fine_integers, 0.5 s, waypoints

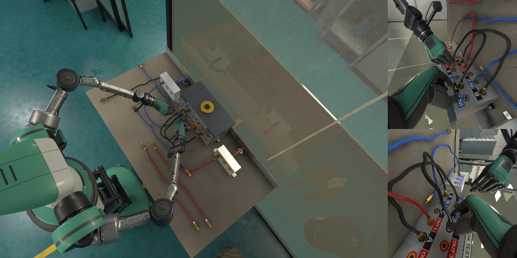R 666 -13 133, 81 -1 -59, 1 100 0, 0, tips 15 36 125, 16 58 126, 6 45 65, -10 42 57, -22 42 52. L 650 136 177, 81 1 -59, 0 100 0, 6, tips 15 -32 124, 15 -63 126, 7 -43 74, -10 -41 65, -21 -39 60. Base. Camera 326 -355 1354, 28 24 -93, 81 -58 9
66605,-1295,13269,93,22005,-78,2,1546,3623,12497,1628,5751,12642,625,4498,6489,-984,4228,5705,-2199,4161,5193,65003,13605,17714,-21,21998,60,608,1519,-3188,12425,1520,-6267,12557,652,-4327,7391,-958,-4071,6542,-2136,-3910,5952,0,0,0

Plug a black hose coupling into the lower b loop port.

66925,-1262,13057,141,22023,-108,0,1579,4604,12190,1769,4735,12323,623,4461,6444,-1012,4260,5641,-2161,4205,5172,65151,13643,17611,-20,22012,60,601,1486,-3148,12423,1506,-6227,12499,646,-4355,7381,-961,-4019,6548,-2078,-3872,5883,13,4,0
